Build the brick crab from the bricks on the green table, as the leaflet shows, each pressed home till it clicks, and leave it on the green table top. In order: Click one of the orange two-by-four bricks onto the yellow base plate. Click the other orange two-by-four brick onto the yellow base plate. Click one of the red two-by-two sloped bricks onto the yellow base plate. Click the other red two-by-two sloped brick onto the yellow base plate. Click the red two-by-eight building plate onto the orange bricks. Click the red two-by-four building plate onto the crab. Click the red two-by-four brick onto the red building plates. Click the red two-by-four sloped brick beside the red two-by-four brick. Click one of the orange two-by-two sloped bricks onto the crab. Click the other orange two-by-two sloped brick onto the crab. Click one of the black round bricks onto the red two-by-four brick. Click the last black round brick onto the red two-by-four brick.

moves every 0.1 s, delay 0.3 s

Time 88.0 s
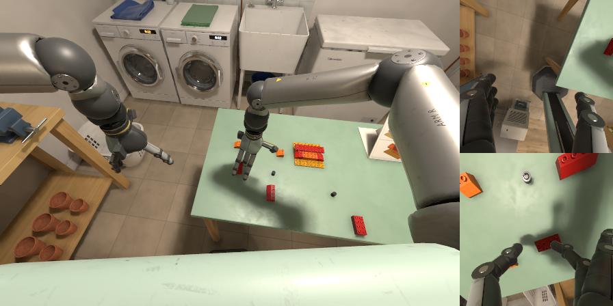C556 R518660352500600500462500408046t500468645i523602630m500531647r477602629e576551325 L435618320500600499600500505126t500576645i523426647m500426647r477426647e377521283

R500505498500496501500
R502502499
hold
R501499499500500500500
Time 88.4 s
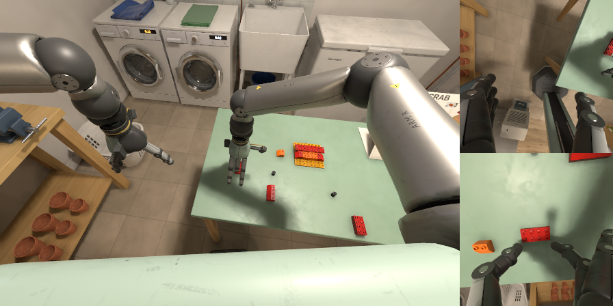C556 R510664349500600499485499401046t500468645i523602630m500531647r477602629e568553326 L436618320500600499600500505126t500576645i523426647m500426647r477426647e377521283

hold
hold
hold
hold
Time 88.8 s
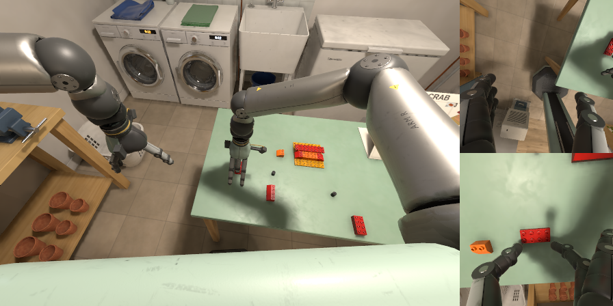C556 R510665349500600499486499401046t500468645i523602630m500531647r477602629e568553326 L435618320500600499600500505126t500576645i523426647m500426647r477426647e377521283

hold
R502499499
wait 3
R502505499
R503511498501500500500
R502515498
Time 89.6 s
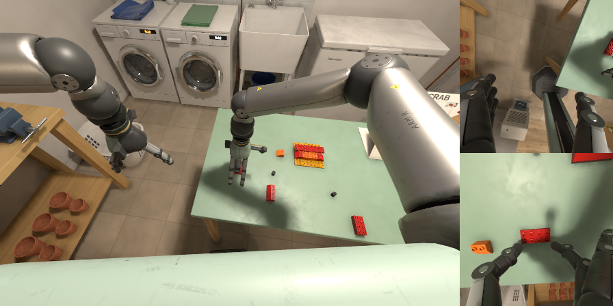C556 R510665349500600499486499401046t500468645i523602630m500531647r477602629e568553326 L435618320500600499600500505126t500576645i523426647m500426647r477426647e377521283

R501514499t500502500i500501499m500498500
R501509499t500506500m500494500
R501505499t500509500m500491500
R501502499t500506500m500489500
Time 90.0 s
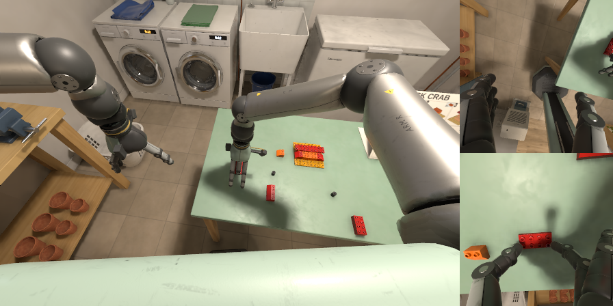C556 R511670349500600500486500401046t500468645i523602630m500531647r477602629e568556326 L435618320500600499600500505126t500576645i523426647m500426647r477426647e377521283

Rt500506500m500498500e498499500
Rt500506499m500499499
Rt500504499m500497499
Rt500505498i500501499m500490497r500499501
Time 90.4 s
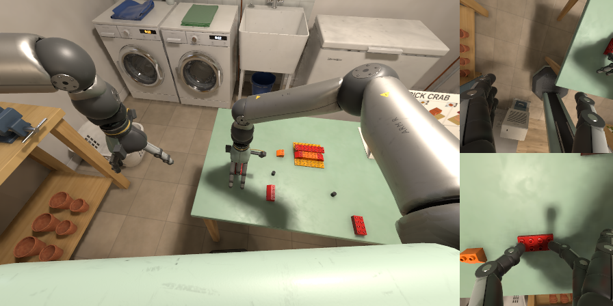C556 R511672349500600500486500401036t500473646i523601631m500527648r477602629e567558326 L435618320500600499600500505126t500576645i523426647m500426647r477426647e377521284

Rt500509497i500498502m500483495r500497503
Rt500512497i500494505m500479494r500494505
Ri500492506m500479494r500494505
R502500499i500492506r500494505
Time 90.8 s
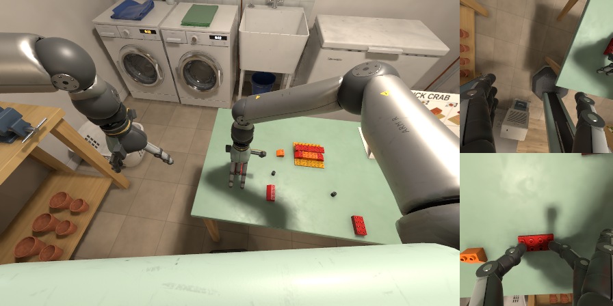C556 R511672350500600500486500401035t500474645i523601631m500527647r477602629e567557326 L435618320500600499600500505126t500576645i523426647m500426647r477426647e377521284

R502495499t500512496i500494504r500494505
R503489499500501500500i500493504r500493505
R510480500500506500500t500509497i500494504m500485496r500493504
R521475502500512500500t500506498i500494504m500489497r500493504
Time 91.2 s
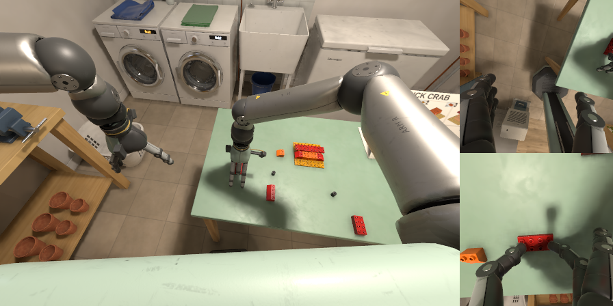C556 R511672350500600500486500401035t500474645i523592637m500527647r477596635e567557326 L435618320500600499600500505126t500576645i523426647m500426647r477426647e377521284

R536477505500518500500i500496502r500493504
R547481506499524500500i500499500
R553486507499527501500i500501499e542492488 Le501501502
R555490508500528500500i500500499
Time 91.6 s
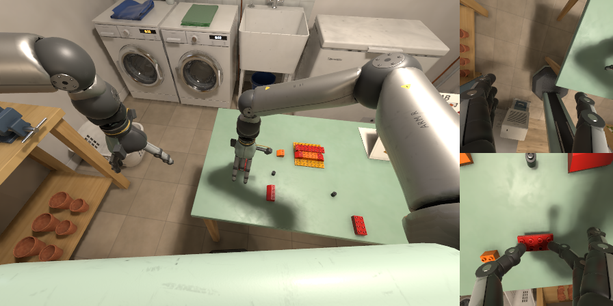C556 R517663350500600500474501404035t500474645i523586642m500527647r477587640e573553326 L436618320500600499600500505126t500576645i523426647m500426647r477426647e377521283

R555492508500529500500i500499500m500488497
R555494508500529500500m500489498
R554495508500529500500r500501500
R555497508500529500500
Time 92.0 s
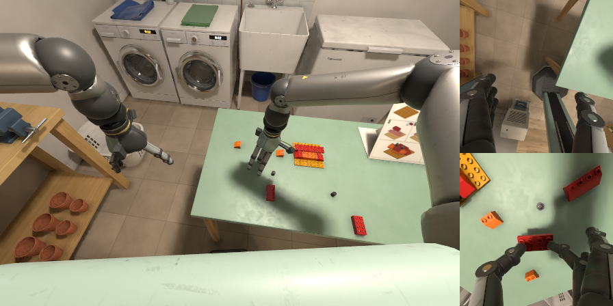C556 R539658354500600500438500422035t500474645i523584642m500527647r477583642e591549321 L435618320500600499600500505126t500576645i523426647m500426647r477426647e377521283

R555499508500529500500e526500483
R555500508500529500500r500501499
R552500507500529500500
R548503506500528500500
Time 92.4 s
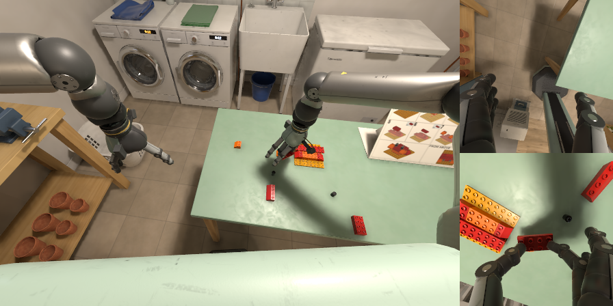C556 R563657358500600500410500456035t500473645i523584642m500526647r477585642e607550312 L435618320500600499600500505126t500576645i523426647m500426647r477426647e377521283

R537505505500524500500r500499500
R526507503500519500500
R512507501500512499500
R503507500500506499500
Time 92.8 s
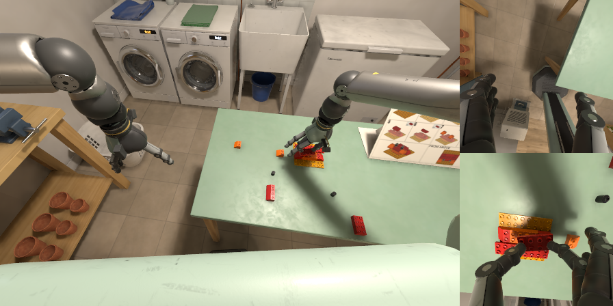C556 R585658361499600500400499497035t500473645i523584642m500526648r477585642e617551305 L435618320500600499600500505126t500576645i523426647m500426647r477426647e376521284

R499504499500502500500
hold
hold
hold
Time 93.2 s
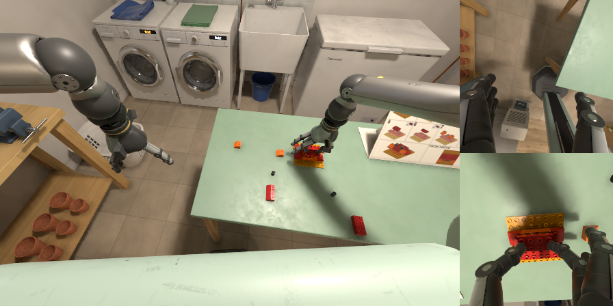C556 R590661362500600500401500513035t500473645i523584642m500526648r477584642e618554304 L435618320500600499600500505126t500576645i523426647m500426647r477426647e377521283

hold
hold
hold
R498499499
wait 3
R499501499
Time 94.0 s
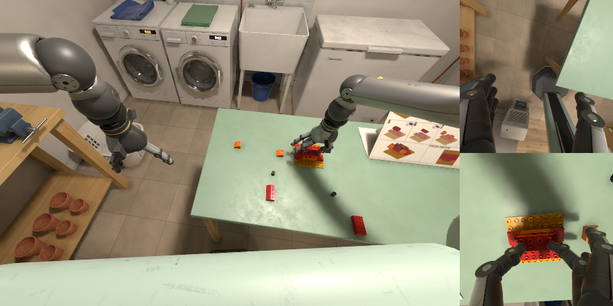C556 R589661362499600500401500513035t500473645i523584642m500526648r477584642e618554304 L435618320500600499600500505126t500576645i523426647m500426647r477426647e377521284

R499503500
R499504500
R500504500
hold
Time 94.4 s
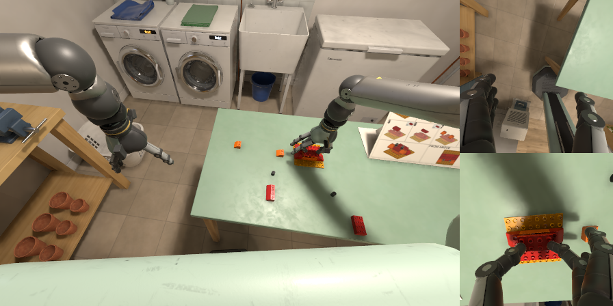C556 R589662362499600500401500513035t500473645i523584642m500526648r477584642e618554304 L435618320500600499600500505126t500576645i523426647m500426647r477426647e377521284

R500501499501500500500
hold
R500500499
hold
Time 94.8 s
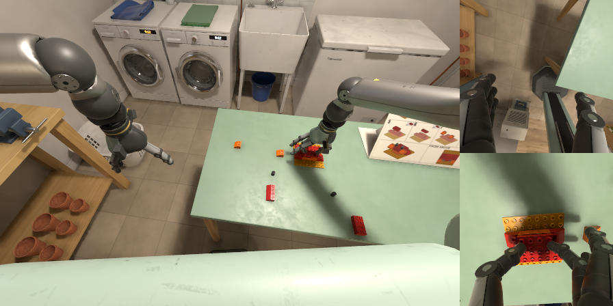C556 R589663363500600500401500513035t500473645i523584642m500526648r477584642e617555304 L435618320500600499600500505126t500576645i523426647m500426647r477426647e377521283

hold
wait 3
R500500499500499499500
R501500499
R501501499
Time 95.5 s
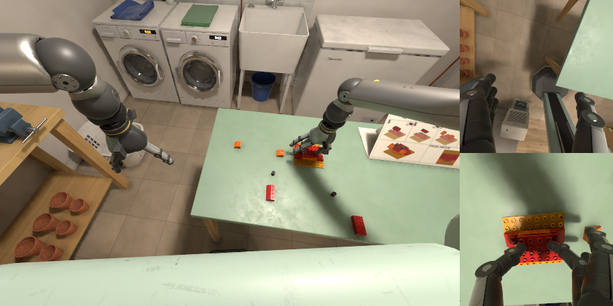C556 R589664363500600500401499513035t500473645i523584642m500526648r477584642e617555304 L435618320500600499600500505126t500576645i523426647m500426647r477426647e377521284

R500502499
R500506499
R500509499m500489497
R500514499t500508498i500498501m500487496r500498501
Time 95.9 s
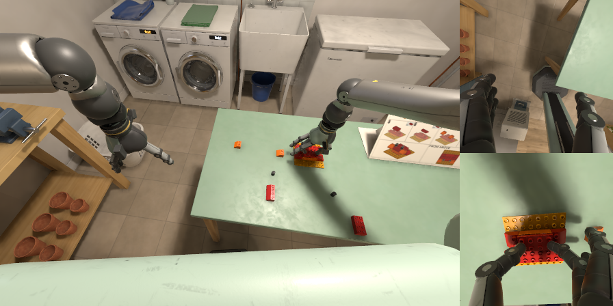C556 R589664363500600500401500512035t500473645i523584642m500526648r477584642e617556305 L435618320500600499600500505126t500576645i523426647m500426647r477426647e377521284

R500517499499500500500t500510498i500497502m500486496r500497502e492505506
R501516499t500511498i500496502m500484496r500496502e493506506
Rt500513497i500496502m500483495r500496502e496506502
Rt500514497m500481495
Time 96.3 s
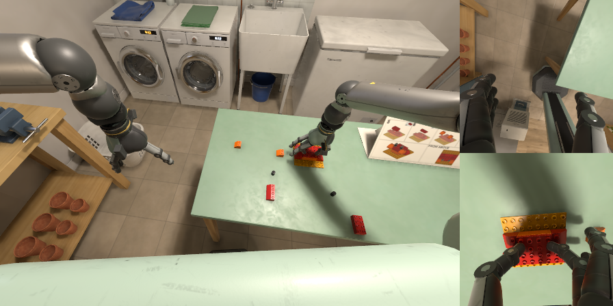C556 R590666364501600501401501512035t500472645i523583642m500525646r477583642e617557306 L435618321500600500600500505126t500576645i523426647m500426647r477426647e377521285

Ri500498501r500498501
R501513498m500482495
R502507498t500509498i500505497m500487497r500505497
R502500498t500502500i500516491m500498500r500514492
R501497499t500496500i500518489m500505500r500522486
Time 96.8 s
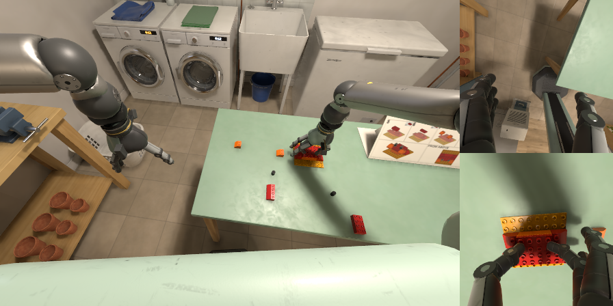C556 R590666365501600500401501512035t500472644i523579644m500525646r477579645e616556308 L436618321500600500600500505126t500576645i523426647m500426647r477426647e378521286

R500496499t500495500i500518488m500506500
R500496498t500494500m500506500r500512491
Ri500507494
Rt500498500m500501500
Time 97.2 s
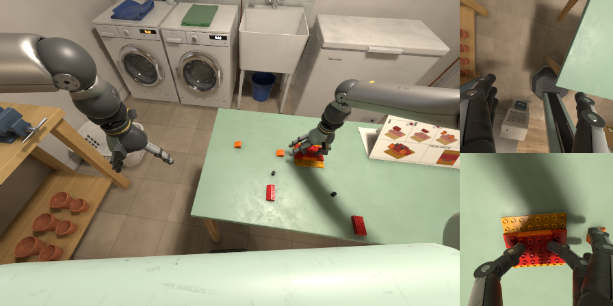C556 R589665363501600499401501512036t500472644i523591638m500526646r477590638e616555305 L435618320500600499600500505126t500576645i523426647m500426647r477426647e377521284

R499499499
R499499499
R500494499
R501488496500501500500
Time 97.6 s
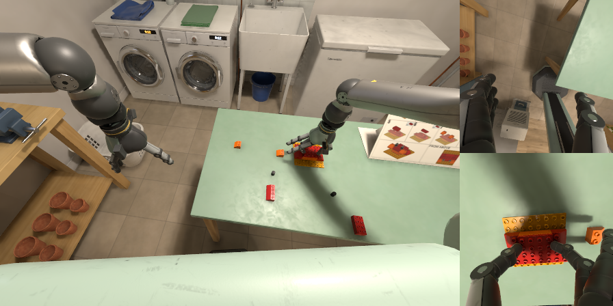C556 R589665363500600500401500512046t500467644i523602630m500531646r477602630e616555305 L435618320500600499600500505126t500576645i523426647m500426647r477426647e377521284

R505485484500506500500
R511484471500513500500
R518486456500522500500
R521490446500528500500
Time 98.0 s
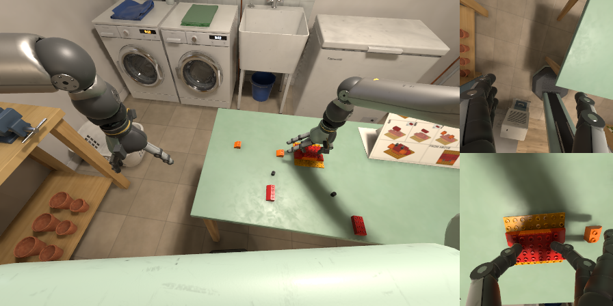C556 R590662362500600500401500513046t500467644i523603629m500531646r477602629e617554304 L435618320500600499600500505126t500576645i523426647m500426647r477426647e377521283

R523494442500532501500
R523497442500534501500
R522498441500534500500
R522498441500534500500
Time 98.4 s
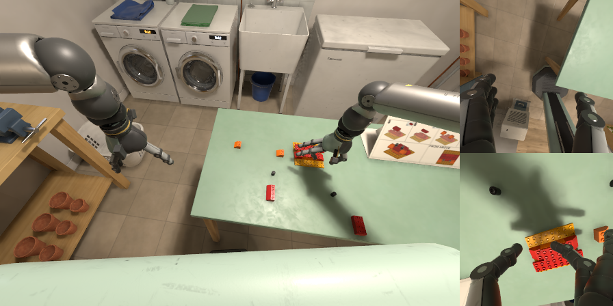C556 R596657345501600500409501542046t500467644i523603629m500531646r477602629e631553289 L435618320500600499600500505126t500576645i523426647m500426647r477426647e377521283

R522499441500535501500
R521501442500534501500
R521503444499534500500
R519504449499533500500e501501446
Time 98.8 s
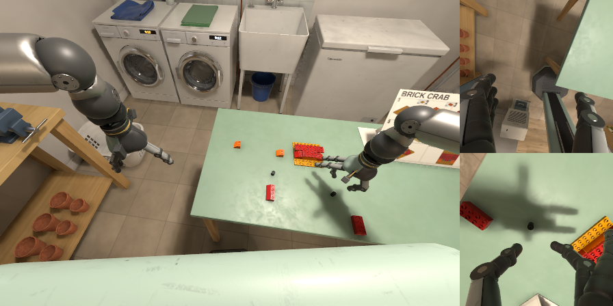C556 R606656320500600501442500581046t500467644i523603629m500531646r477602629e643553264 L435618320500600499600500505126t500576645i523426647m500426647r477426647e376521284

R514507462500528500500e499504458
R509511475500522500500
R504511487500514500500
R501509495500508500500
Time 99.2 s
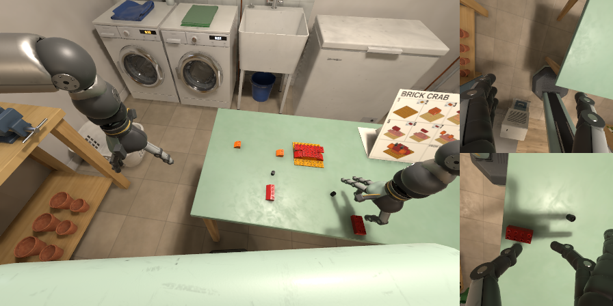C556 R616657297500600500489500599046t500467644i523603629m500531646r477602629e646553239 L435618320500600499600500505126t500576645i523426647m500426647r477426647e376521284

hold
hold
R499499499
hold
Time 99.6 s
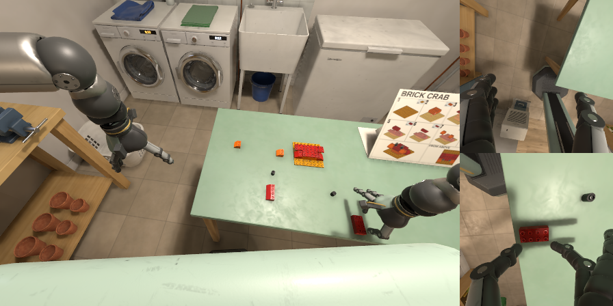C556 R618661290500600501513499599046t500467644i523603629m500531646r477602629e646554232 L435618321500600499600500505126t500576645i523426647m500426647r477426647e377521284

hold
hold
R498505498
R496511497499500500500
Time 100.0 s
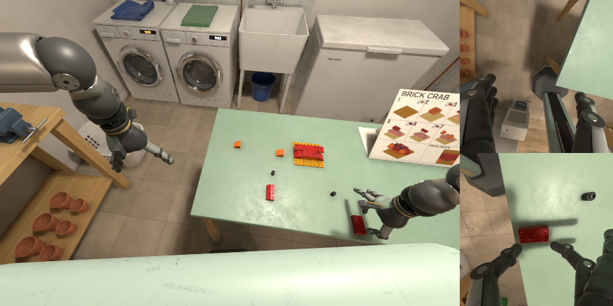C556 R618662290500600501514499599046t500467644i523603629m500531646r477602629e646554232 L435618320500600499600500505126t500576645i523426647m500426647r477426647e377521284

R497513498
R498513500t500501500m500499500
R499509499t500504500m500495500
R499505499t500508500m500492500
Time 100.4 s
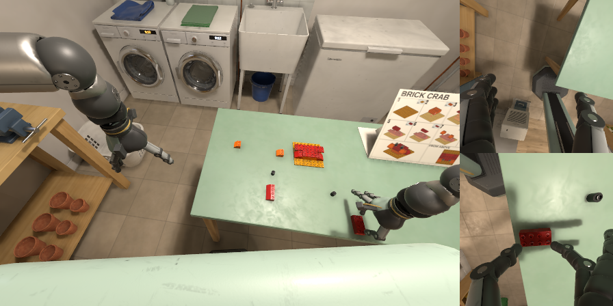C556 R617665290500600500514500599046t500467644i523603629m500531646r477602629e646554234 L435618321500600499600500505126t500576645i523426647m500426647r477426647e377521284

Rt500511500m500489500
Rt500502500i500500501m500497500
Rt500505499i500498502m500491498r500496503
Rt500504499i500495504m500490497r500494505
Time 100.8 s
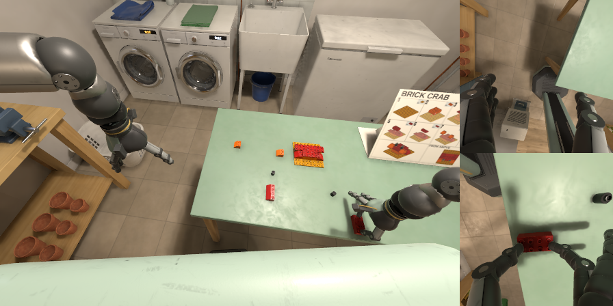C556 R617669290500600500514500599039t500470645i523603629m500527646r477602629e646554237 L435618320500600499600500505126t500576645i523426647m500426647r477426647e377521284

Rt500506499i500494505m500489497r500494505
Rt500506498i500494505m500488496r500494505
Rt500507498i500494505m500487496r500494505
Rt500508498i500494505m500485496r500493505
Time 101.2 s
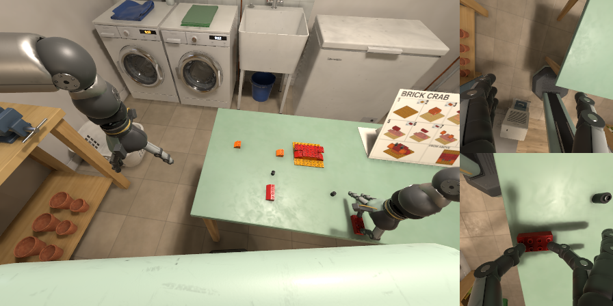C556 R617669290500600500514500599036t500473645i523600631m500526647r477598633e646554237 L435618321500600499600500505126t500576645i523426647m500426647r477426647e377521284

R500499498t500509498i500493505m500485495r500493504
R500494498i500493504r500495504
R499488500i500493504r500494504
R496480509501495500500i500493504r500493504
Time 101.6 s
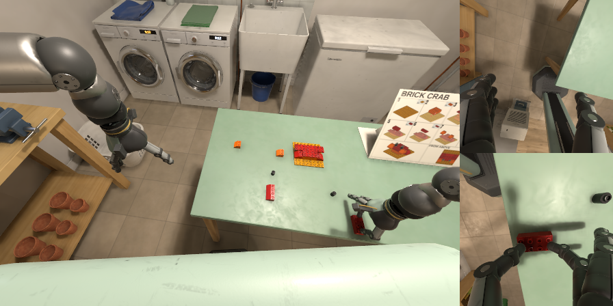C556 R617668290500600500514500599035t500472644i523593637m500526646r477591638e646554237 L435618320500600499600500505126t500576645i523426647m500426647r477426647e377521284

R492475520500489500500i500493504r500497501
R487476536500481500500
R484480548500476500500i500496502r500498501
R482485554500473499500i500497501r500495502
